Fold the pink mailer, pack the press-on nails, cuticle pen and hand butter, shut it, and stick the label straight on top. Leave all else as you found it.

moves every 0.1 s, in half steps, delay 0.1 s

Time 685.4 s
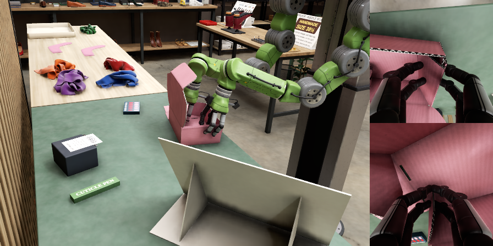C526 R507659582479598502488499401000t518497645i518506646m482506645r482494646e588610614 L530650537470595491532501405030t519522646i518476646m482482644r482519645e624609541

L499516494i500524491m500523490r500475489
L498516492t500481492i500525490m500525489
L500518492i500527489m500526488r500474488
L500518490t499480492i500528489m500528488r500473488
Rt500523486i500465477m500469480r500533478 L500518490t499480491i500529488m500529486r500472487
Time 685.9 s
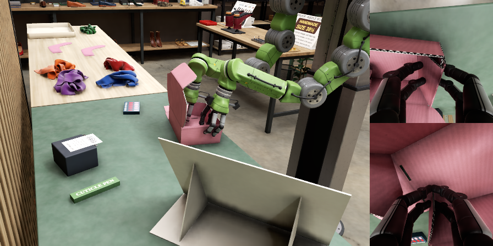C526 R507659582479598501488499401000t518497645i518506646m482506645r482494646e588610614 L531650537469595492531502405029t519520645i518476646m482481644r482518644e624609540

R509524504t500513492i500476486m500480488r500522487 L500522490t500480491i500532485
R509520502t500495499i500499497m500500498r500501497 L500524490t500479491i500534485m500530486r500471486
R509516502t500483501i500513501m500513502r500487501 L500526492
R504512501i500515501m500515502r500485501 L500528492
R502506500t500484503i500515503m500515502r500484502 L500532492
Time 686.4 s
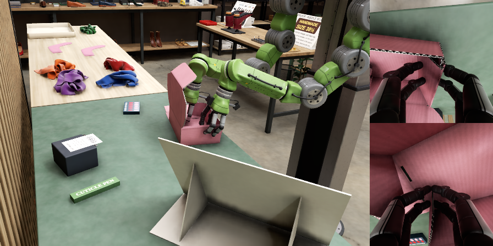C526 R508659582480598502488499401006t518489644i518511644m482515646r482484646e588611614 L531650537469595492531502405028t518520645i518476646m482481644r482517644e624610540

R498502500t500486503i500514503m500506501 L500534492
R498500499t500488503i500511502r500498500 L500536492
R495500497i500509502m500499500r500502500 L500538492
Rt500498500i500501500m500497499r500503499
Rt500508498i500488497m500489497r500510497
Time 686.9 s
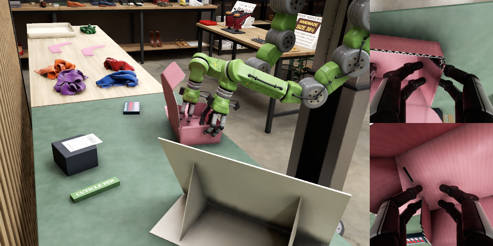C526 R509659582480598502488500401035t518474647i518525647m482521647r482477647e588610614 L530650537468594492531503405028t518520645i518476646m482481644r482517644e625610540

R495502497t500516495i500478493m500482493r500518493
Rt500520493i500473489m500477490r500524490
Rt500497502i500507503m500509503r500494503
Rt500492504i500513506m500514506r500489506
R495486497t500487504i500519506m500521506r500482506
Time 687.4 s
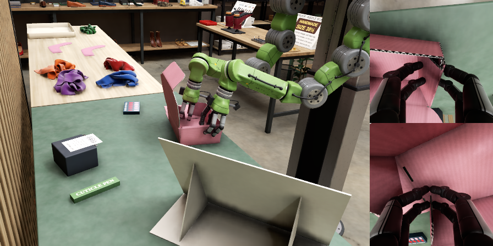C526 R508658582479598502488500401014t518484646i518514645m482514645r482484646e588610614 L530650537468594492531503405028t518520645i518476646m482481644r482517644e624610540

R495460497t500496501i500507502m500507502r500495502
R495436497t500495500i500507500m500505500r500496499
R497422497t500495500i500505500m500503499r500498499
R496424501501496498500t500495500i500506500m500504499r500497499
R495432505501490498500t500491500i500509500m500509500r500492500
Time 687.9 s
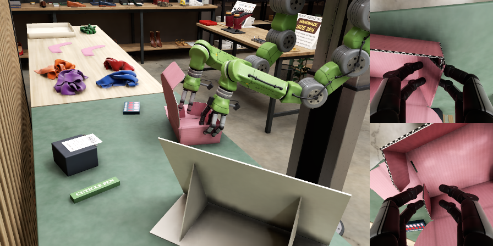C526 R509641582479598502490499401035t518474647i518525647m482525647r482474647e586606613 L530651537468595492531503405028t518520645i518476646m482481644r482517644e624610540

R494456512503480497500t500490500i500510500m500510500r500490500
R494482520503470495500
R495500524503464495500
R495504524503462495500t500499500
R495504524503462495500
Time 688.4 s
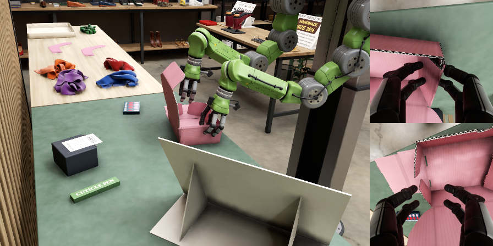C526 R508635588482598498517501401054t518465647i518535647m482535647r482465647e585603615 L530651537468595492531503405028t518520645i518476646m482481644r482517644e624610540

R493504524503464495500
R493504524503464497500
R495504522503464497500
R495504522503462497500
R493502522503462495500
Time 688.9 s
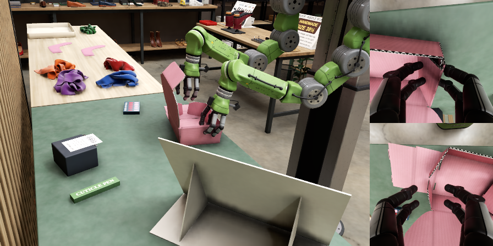C526 R508635594485599495547502412054t518465647i518535647m482535647r482465647e585602618 L530651537468594492531503405028t518520645i518476646m482481644r482517644e624610540

R495504524503464495500
R495504524503464497500
R495504524503464497500
R495502522503464495500
R493502522503462495500
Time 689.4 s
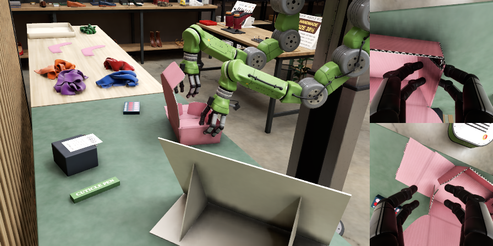C526 R508635602491599493576502435054t518465647i518535647m482535647r482465647e584599621 L530651537468594492531503405028t518520645i518476646m482481644r482517644e624610540

R493502524503462497500i500501500
R492506527503464497500t500497500i500503500m500503500r500498500
R487512532505464497500
R479516536506464499500t500498500
R476518540506464499500m500501500
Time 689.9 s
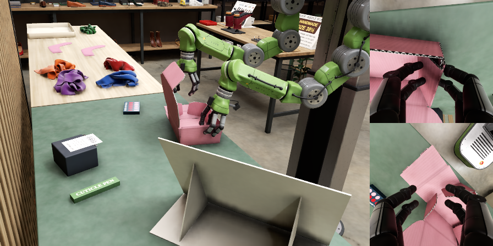C526 R506637611496600494594502465059t518462647i518537647m482537647r482463647e581596623 L530651537468594492531502405028t518520645i518476646m482481644r482517644e624610540

R475522541508462498500r500499500
R475522543508464500500
R475522543508464500500
R475522543508464498500
R475522541508464498500
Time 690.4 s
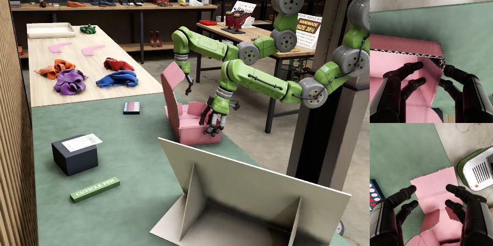C526 R501642622498600499600502496059t518462647i518537647m482538647r482463647e577595625 L530651537468594492531502405028t518520645i518476646m482481644r482517644e625610540

R475522541508464500500
R475522543508464500500
R475520543508464500500
R480516529506472501500
R490510510
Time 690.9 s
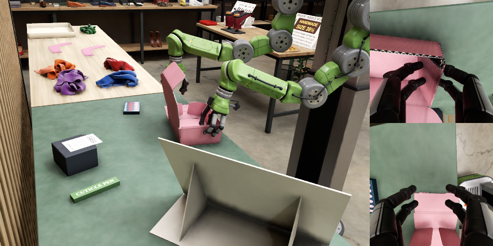C526 R495647634499600504596500529059t518462647i518537647m482538647r482463647e572593628 L530651537468594492531502405028t518520645i518476646m482481644r482517644e625610540

R496502499
hold
hold
hold
hold
R492504494
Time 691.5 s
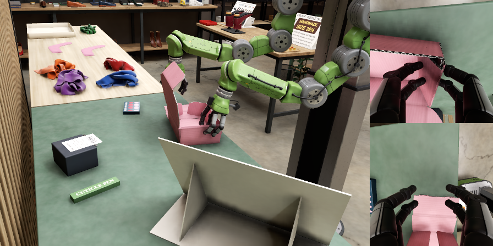C526 R495647635498600505595501532059t518462647i518537647m482538647r482463647e572593629 L530651537468594492531502405028t518520645i518476646m482481644r482517644e624610540

R490506492
hold
hold
hold
R511536504501504496500
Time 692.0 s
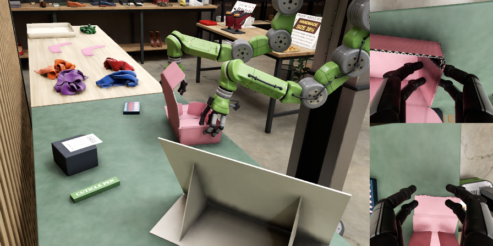C526 R494648635498600505595501532059t518462647i518537647m482538647r482463647e571593629 L530651537468594492531502405028t518520645i518476646m482481644r482517644e624610540

R522566507502508491500
R519568504502504489500
R505546497502498491500
R501526487503496495500
R501510479500494502500
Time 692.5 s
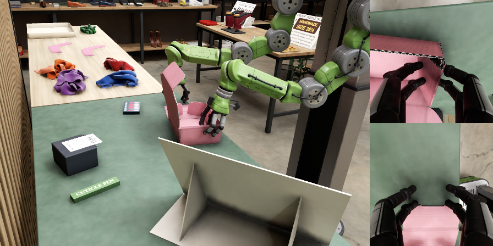C526 R498660635504600506595494530059t518462647i518537647m482538647r482464646e571596629 L530651537468594492531502405028t518520645i518476646m482481644r482517644e625610540

R506506482494494512500
R505504487488494521500r500498500
R506498488485494526500r500498500 L503538497
R506496488487494524500
R505498487491504514500
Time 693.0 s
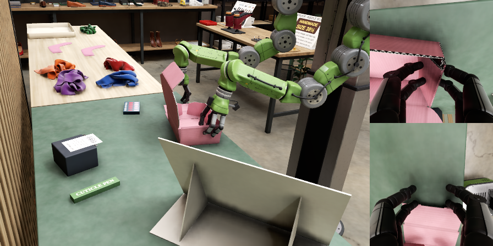C526 R498659635486599499594514532059t518462647i518537647m482538646r482462646e583602630 L530651536468594491531502405027t518520645i518477645m482481644r482517644e624609540

R505502485493514504500
R503504487494518499500
R503504487493518497500
R502500491490520494500
R502496491486518491500r500501500
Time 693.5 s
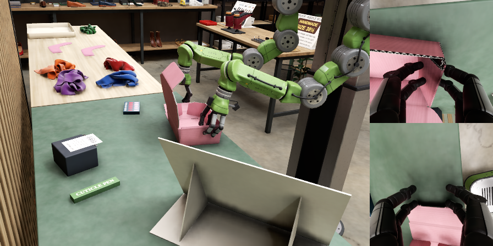C526 R499659634484599496597517518059t518462647i518537647m482538646r482462647e586603630 L530651536468594491532501405027t518520645i518477645m482481644r482517644e624609540

R501492485486510485500
R499490480489504480500
R498494482494502483500
hold
hold
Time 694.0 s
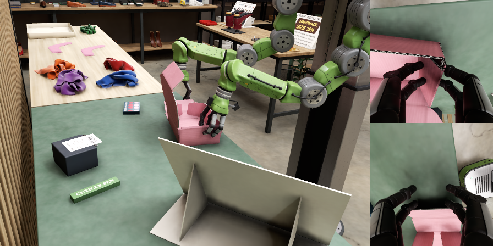C526 R500656634496599489599506513059t518462647i518537647m482538646r482462647e578599631 L530651536468594491531502405027t518520645i518477645m482481644r482517644e624609540

hold
R499492478500494498500
R498478466501484496500
R501466461501486498500m500501501
R504460462501492504500t500497500i500503500m500503501r500497500
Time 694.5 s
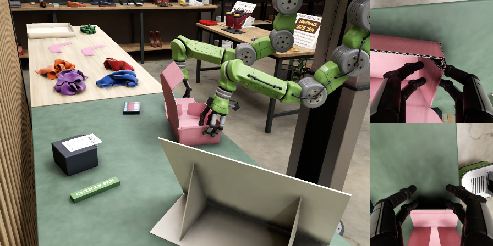C526 R500652629498599489598504522059t518462647i518537647m482538646r482463647e577597630 L530651536468594491532502405027t518520645i518477645m482481644r482517644e624609540

R506468462500498510500t500493500i500507500m500508501r500492500
R505484460497500515500t500494500m500508500r500491500
R503512458495500524500m500507500r500491500
R500534457495500530500r500494500
R507542457493500532500
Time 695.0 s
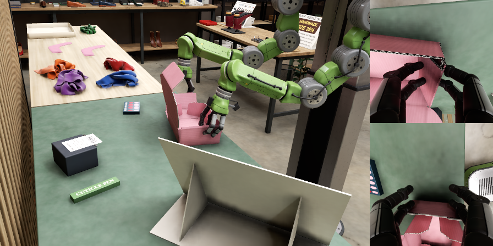C526 R501650620481597487595522522072t518456647i518544647m482547647r482453647e588603627 L530651536468594491531502405027t518520645i518477645m482481644r482517644e624609540

R511532458493500530500m500499499r500499500
R513508458494498526500m500497499r500501500
R513482458497496523500r500502500e557506497
R515470451497492521500m500497500r500503500
R516468443497490521500r500503500
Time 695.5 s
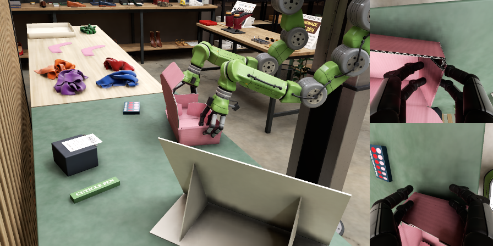C526 R503649612458589483586545525072t518456647i518544647m482545646r482453646e604607627 L530651535468594490532501405027t518521645i518478645m482483644r482518644e624609540

R517474432499486521500r500503500
R518482428501484520500m500500502
R516498428504480516500
R508504439507476513500m500506504
R505514450510472510500m500509504
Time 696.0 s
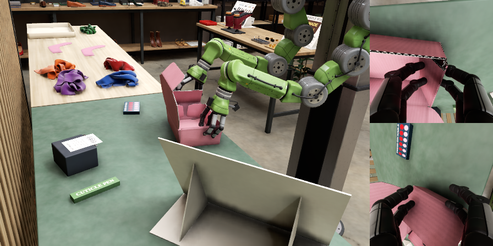C526 R508641597449583479571555544072t518456647i518544647m482542647r482455646e612608627 L530651535468594490532501405026t518522645i518479645m482484644r482519644e624609540

R500498463513470511500m500505501
R505494476514470509500m500501500
R507496484516470509500m500499499
R505500487516468509500
R503500487516468509500
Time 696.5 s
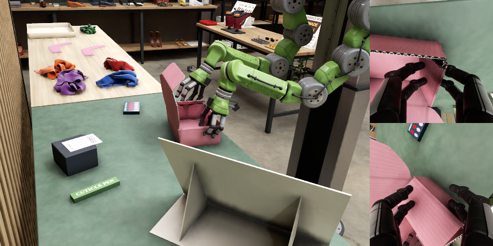C526 R509640590448582476549552570072t518456647i518544647m482544647r482455646e613608627 L530651535468594490532501405026t518522645i518479645m482484644r482519644e624609540

R503500487516468507500
R503502487516470507500r500501501
R502516491512480506500
R501530496507488503500
R499538496508494500500r500502500
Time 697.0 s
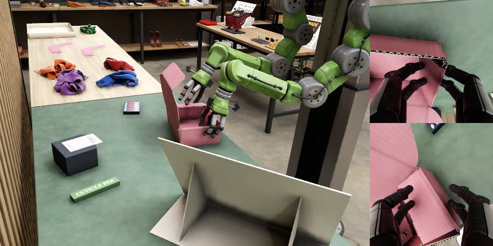C526 R511643587449582474530545584072t518456647i518544647m482544647r482454647e614608627 L530651535468594490532501405026t518522645i518479645m482484644r482519644e624609540

R495538497512498497500
R495540497514500497500
R495536495516500496500
R497524497r500502500
hold
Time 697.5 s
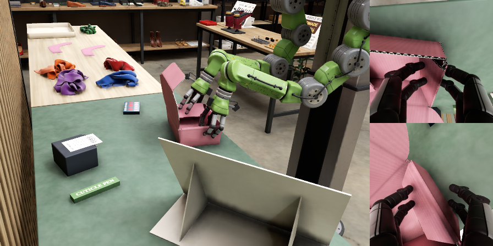C526 R511651586451585482529536589072t518456647i518544647m482544647r482455647e611608626 L530651535468594490532501405026t518522645i518479645m482484644r482519644e624609540

hold
Rr500503500
R496504501502500500500t500497500i500503500m500503500r500499500 Lt500482493i500523490m500521490r500476490
R497502503506494501500t500496500i500504500m500504500r500498500 L503534505501502494500t500494499i500508498m500507498r500491498
R497502503511486502500t500496500r500498500 L499534504501504494500t500501500i500499500m500499500r500500501
R497500503513484503500t500498500r500499500 L497532503
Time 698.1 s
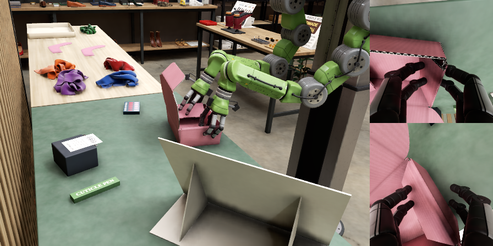C526 R511651587451585483525532591079t518452647i518547647m482547647r482452646e611608626 L530651535469595491531501405029t518524646i518479645m482484643r482521645e624609540

R497498503513482503500 L496526499499504496500r500498499
R497496503511482504500 L495514495500504498500t500501501i500499502m500496503r500500501
R500496502511484504500 L495508495500504498500t500496500i500507500m500504501r500493499
R502496501513484503500 L497506495500504498500t500491498i500515496m500513497r500486496
R502496501513482505500 L496502493498504500500t500487496i500521493m500519493r500481493
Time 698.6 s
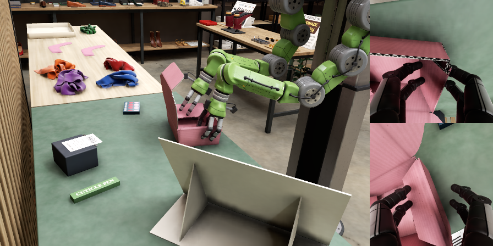C526 R510650587450585485509523597080t518451647i518548647m482548647r482450646e611608626 L528653535470595492527500404033t518525646i518476646m482480646r482522646e622608540

R500496502512482506500r500504501 L496502493t500491497i500515495m500513495r500486495
R500496502511482504500 L495498495500502500500t501495499i500510498m500509497r500492498
R501496504511482504500r500506501 L495496495500504500500t501497499i500506498m500506498r500495499
R501496504512484506500 L495496495t500498500i500504499m500503499r500497500
R501494504512484506500r500507500 L495496495498502500500t500499500i500502500m500501500r500499500
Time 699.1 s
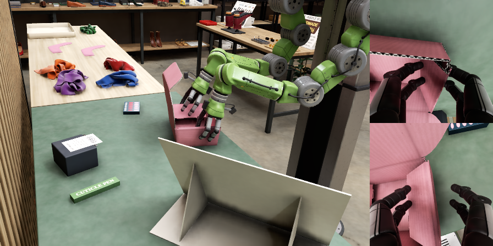C526 R509649588449585485493513599080t518451647i518548647m482548647r482448647e612607626 L526653533470595493524500403032t518525646i518476646m482479646r482522646e621607539

R502494501513482505500r500508500 L495494495498502500500t499500500i500501500m500501500r500500499
R503496503513482503500 L498494499500502500500t500500499i500499500m500499500r500501500
R501496504511482504500r500509500 L500496502t500501499i500499499r500502499
R501496504512482506500 L500496502t500502499i500498499m500499499r500503500
R500496502512484506500 L501496504t500505500i500496499m500495499r500507500
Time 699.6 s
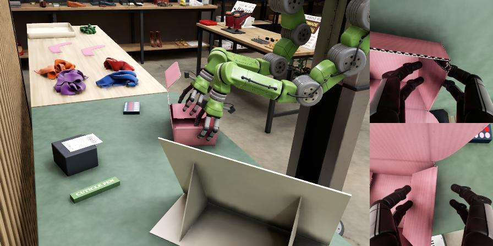C526 R509647588448585486478503597080t518451647i518548647m482548647r482451647e612607626 L525652533470595493523500403036t518526646i518473646m482476646r482523645e620607539

R500496502511484504500r500508500 L501496504t500504501i500495500m500493500r500507501
R500494502513482503500 L501496504i500496501m500493500r500506501
R501494504513482505500 L501496504t500501501i500497501m500495501
R500496502512482506500t500501500 L501496504499502502500t500504500i500496500m500495500r500505500
R501496498513482505500r500504500 L502492501493512506500t500509500i500491500m500492500r500510500
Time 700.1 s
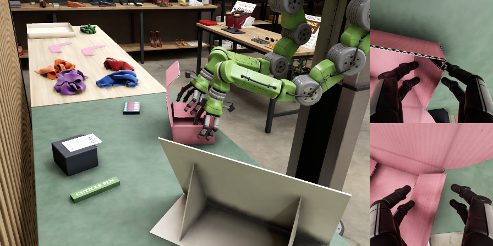C526 R509646589447584487461490592080t518451647i518548647m482548647r482455647e612606627 L525651534469595493523500403050t518531647i518465647m482466646r482531646e620607539

R501498494515482503500r500503500 L504490501487524507500t501512500i500488500m500491500r500512500
R498498492517480502500r500502500 L504490501485528507500i500489500
R498498492517480504500r500501500 L504490501486528509500t500504500i500493500
R498496492517480504500r500499500 L504488501486530509500
R498498492515480505500 L502488500484530510500t500503500i500497499m500496500r500504500
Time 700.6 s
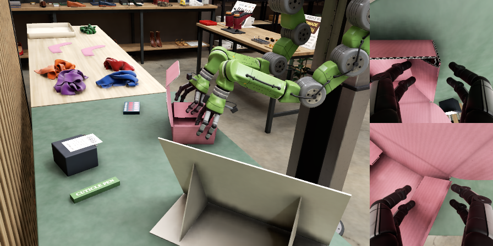C526 R508645587447584490446475580080t518452647i518548647m482548647r482455647e611606626 L525648534460591490499488401076t518543647i518450647m482458646r482542646e625609540

R498498492515480505500r500499500 L500490500483528508500t500506500i500496499m500494500r500506500
R500498492517480504500r500498500 L498490500483528506500t500505500i500498500
R498498492517480502500r500498500 L494492501481528504500
R498498492515480503500r500498500 L492494500478526503500i500502501
R498498492515480505500r500498500 L490494500478526501500i500504501
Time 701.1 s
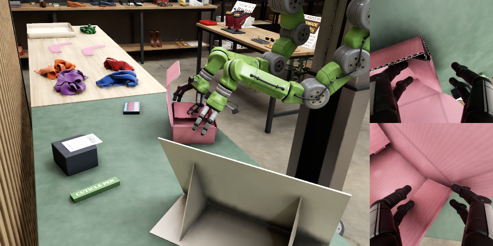C526 R507645585446584492433463565080t518452647i518548647m482548647r482453646e609605625 L523646535453587486474471408087t518548647i518445646m482452646r482548646e628610541

R498498492517480504500 L488492501477526499500i500506501
R498496492517480504500 L488492501477526499500i500508500
R498496492515480505500r500499501 L488492501478526501500i500509500
R498498492515480505500 L487492499478526501500i500508500
R501498494515482503500 L490494500480524501500i500507501
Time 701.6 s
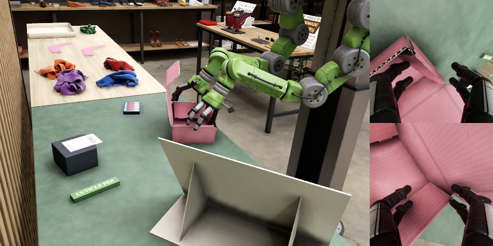C526 R506644583444583494425452545079t518452647i518548647m482548647r482450647e608604624 L519644535449584480453454424082t518548647i518450646m482452646r482548646e626609542

R501498496511488502500r500502500 L496496499486514501500i500507501
Rr500503500
hold
Rr500504500 L502500500i500505500
R502500500500498502500 L502500500498502500500
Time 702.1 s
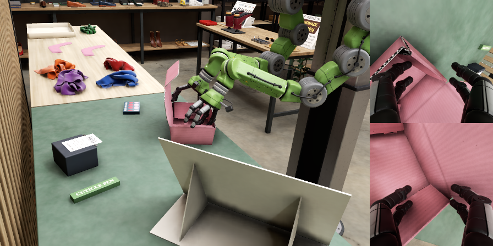C526 R506644582444583495423450539079t518452647i518548647m482548647r482450647e607604623 L518643535448582478449449430080t518548647i518452647m482452646r482548646e626609542

R502502500507492504500r500504500 L502502501492508500500
R503504497516486507500 L503506503484514500500
R503506495521484510500r500504500 L503508503479516499500i500503500
R503506497519484510500 L502508501479516499500
R501504504512490506500 L504508493
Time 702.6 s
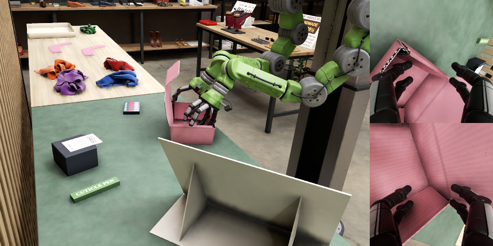C526 R507645581440580499422441524079t518452647i518548647m482548647r482452646e609605624 L518644536446580474441442444079t518548647i518453647m482452646r482548646e627609543

R497502513 L508508482494504501500i500503500
R494500520 L509508475i500502500
R497500521 L509508475
R498504517503498503500r500508500 L510514481i500506500
R499512513i500504500r500511500 L511520485495504503500
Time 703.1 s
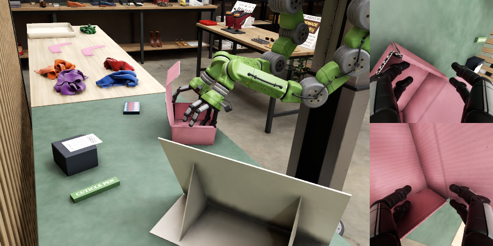C526 R506645584439579498423441523076t518452647i518544646m482548647r482445646e610605625 L518644533445579474442441444084t518548647i518448646m482452646r482548646e628610543

R500518510505498503500i500505500r500513501 L511526487i500509501
R498522511505498503500i500505500r500513501 L511532487494504501500i500510500
Ri500505500r500513501 Li500511500
Rr500512502 L509532488
Rr500512502 Li500511500
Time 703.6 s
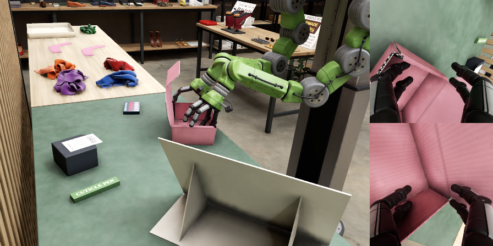C526 R507647584438579498423441524080t518452647i518548646m482548647r482450645e610605625 L518644533446580474442442443083t518548647i518449647m482452646r482548646e627609543

R494514512r500512502
Rr500512502 Li500511500
R495508505 L507524494
R496500499502496501500 L504516501493506506500i500511499
R497494495r500511501 L502510510497506507500i500511499
R498488492500498500500 L499502515497504507500
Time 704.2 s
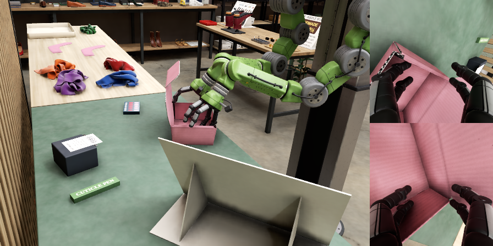C526 R507646583439579497423441524081t518452647i518550646m482548647r482454647e610605625 L518644534447581475440443444080t518548647i518452647m482452646r482548646e627610543

R504486491498500499500 L495496515499506506500
R511486493496504499500i500499500r500503500 L493488516501510506500i500504500
R518488500496512499500i500498500r500500499 L489488513505516505500i500501500
R521488503493518497500r500497500 L483490508507522503500i500499500
R522492505491522498500i500498500r500496500 L481492506508524500500i500497500
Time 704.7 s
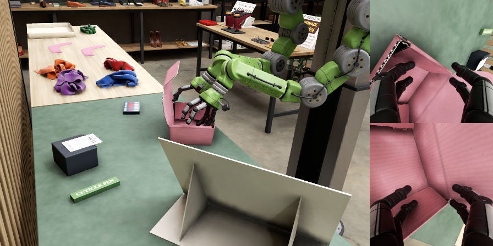C526 R509644582440580498424443530081t518452647i518550646m482548647r482461647e610604625 L516643538443580483436444448073t518548647i518459646m482452646r482548646e626609542

R519496504493520497500r500494500 L481494506508524500500i500496500
R513498503496512499500r500493499 L489496505506516501500i500496501
Rr500493499 L497498503502506501500i500496501
Rr500494499 Li500496500
Rr500494500 Li500497500
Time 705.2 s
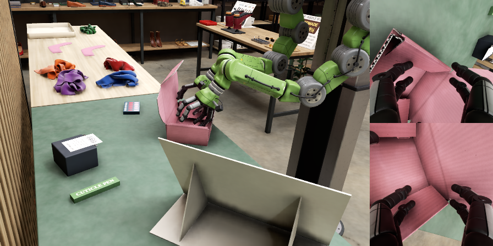C526 R512643582441581501427446542080t518452647i518548646m482548647r482455647e611604625 L512642540441581495429446454078t518548647i518454647m482452646r482548646e624608541

Rr500495500 Li500497500
hold
Li500498500
R498500500501500498500t500496500i500504500m500504500r500493500 L501502498501502504500i500498500
R490502502506500492500t500491500i500509500m500509500r500486499 L503504497501504512500
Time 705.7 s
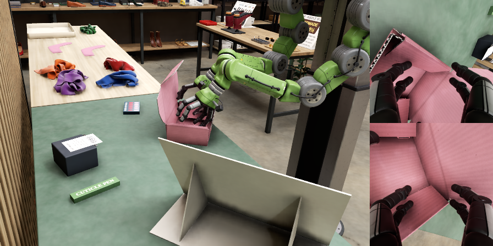C526 R512643582441581501427446542080t518452647i518548646m482548647r482451646e611604625 L512642540441581495430446454080t518548647i518452647m482452646r482548646e625608541

R482502502511500487500t500496500i500503500m500503500r500492500 L505506495501506522500i500498500
R478504501513496485500t500494500i500506500m500506500r500490499 L505506495500504525500
R476504501509490488500t500491500i500511500m500509500r500488499 L507506494499498523500
R478506501506486490500t500492500i500514500r500488499 L511508495496488519500
R478508501504482491500i500514499m500505499 L514510497493482516500i500501500
